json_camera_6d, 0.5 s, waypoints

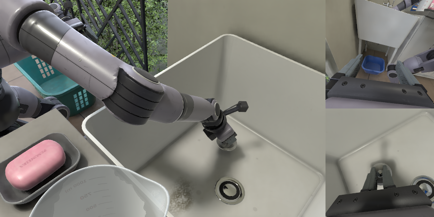R 216 93 849, 49 42 76, 42 65 -63, 19. L -312 -258 1038, 67 69 -27, -70 47 -54, 94. Camera 739, 0 -70 -72
{"right": {"position": [0.216, 0.093, 0.849], "rotation": [0.762, -0.631, -0.144, 0.419, 0.650, -0.633], "gripper": 0.019}, "left": {"position": [-0.312, -0.258, 1.038], "rotation": [0.244, -0.550, -0.799, -0.701, 0.469, -0.537], "gripper": 0.094}}

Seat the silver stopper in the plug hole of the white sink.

{"right": {"position": [0.202, 0.182, 0.768], "rotation": [0.838, -0.373, -0.398, -0.011, 0.718, -0.696], "gripper": 0.000}, "left": {"position": [-0.312, -0.258, 1.038], "rotation": [0.244, -0.550, -0.799, -0.701, 0.469, -0.537], "gripper": 0.094}}
